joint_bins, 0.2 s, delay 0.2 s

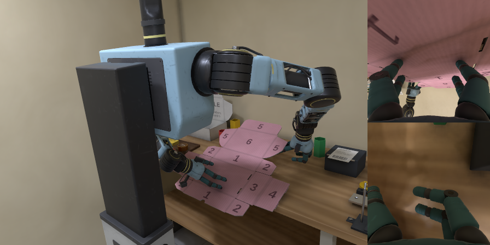R joints 75 29 -115 62 -86 33 -56, 595 -178 845, 30 22 -93, 4 -97 -22, 58, tips 19 -92 115, 19 -17 112, -19 -17 112, -19 -92 116. L joints 45 33 -126 110 -38 -74 14, 327 57 830, 79 -30 -54, 44 88 15, 101, tips 18 60 131, 19 -57 132, -19 -58 131, -19 58 131. Torso joints 812. Base. Camera -489 -631 1410, 66 68 -31, 69 -72 -10

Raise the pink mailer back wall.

114 122 147 112 146 130 96 129 128 128 128 128 128 126 128 128 126 128 126 126 131 130 129 131 135 134 127 223 128 128 128 128 128 128 128 128 128 128 128 128 128 128 128 128
